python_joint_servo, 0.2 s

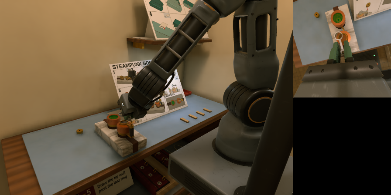R joints -55 6 138 109 -38 122, 350 228 1007, 65 -8 -76, -13 -99 -1, 14. Torso joints 528. Base. Camera -129 553 1291, 71 -60 -36, -64 -77 3
arm.servo_j([-0.964, 0.099, 2.411, 1.909, -0.656, 2.125])
arm.gripper.move(0.014)
torso.move(0.528)
base.move(0.000, 0.000, 0.000)

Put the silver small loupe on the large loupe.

arm.servo_j([-0.958, 0.092, 2.434, 1.889, -0.650, 2.146])
arm.gripper.move(0.008)
